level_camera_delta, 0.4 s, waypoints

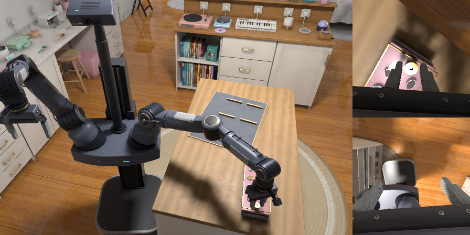R -534 699 738, 0 100 0, -100 0 -2, 110. L 316 1025 650, 0 100 0, -97 0 -26, 32. Base. Camera 1983, -1 65 76, 100 1 0

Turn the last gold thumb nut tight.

R500500500500500500500 L500500500500397499500 B500500500
